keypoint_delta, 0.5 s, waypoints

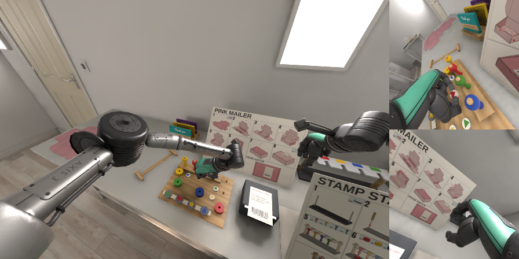R 375 355 314, -1 100 1, 45 0 90, 35, tips 15 22 124, 24 72 125, 6 72 125, -10 40 66, -22 39 60. L 42 520 365, 0 100 0, 88 0 -47, 8, tips 18 -30 106, 18 -62 108, 6 -44 64, -10 -41 57, -22 -41 52. Base. Head 9 31. Camera 570, -1 58 81, 100 1 0

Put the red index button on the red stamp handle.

R500500500498500496502500504t500500500i500501501m500501500r500500500l500500500 L496458508488500500508500501t500497498i501507497m500500499r499499499l500501500 B500500500 E500500
